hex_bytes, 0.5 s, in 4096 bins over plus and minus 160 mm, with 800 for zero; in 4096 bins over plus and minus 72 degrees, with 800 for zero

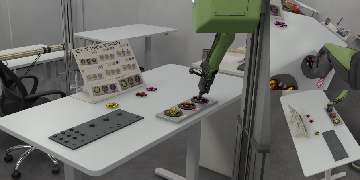R 331 635 1788, -14 99 4, 24 0 97, 0, tips 18 37 107, 19 52 108, 6 43 74, -10 40 66. Camera 668, 0 32 95, 100 0 0

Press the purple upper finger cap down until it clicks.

81A80A8BB80780C7E3FFF80083D801800800800800800800800800800
